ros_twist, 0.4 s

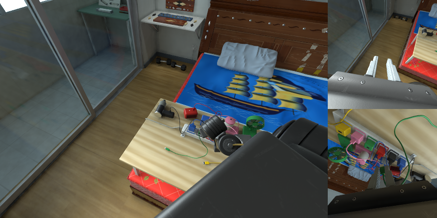R 352 -502 940, 29 -49 -82, 35 85 -39, 14. L 573 327 1147, 65 -44 -62, -66 -72 -19, 25. Base. Head -35 48. Camera 115 -45 1601, 55 -38 -74, -57 -82 0

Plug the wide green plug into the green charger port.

right_twist: {linear: {x: -0.046, y: -0.065, z: -0.021}, angular: {x: 0.31, y: -0.59, z: -0.92}}
right_gripper: {position: 0.007}
left_twist: {linear: {x: 0.000, y: 0.000, z: 0.000}, angular: {x: 0.00, y: 0.00, z: 0.00}}
left_gripper: {position: 0.025}
cmd_vel: {linear: {x: 0.000, y: 0.000}, angular: {z: 0.000}}
head: {pan: 0.00, tilt: 0.00}
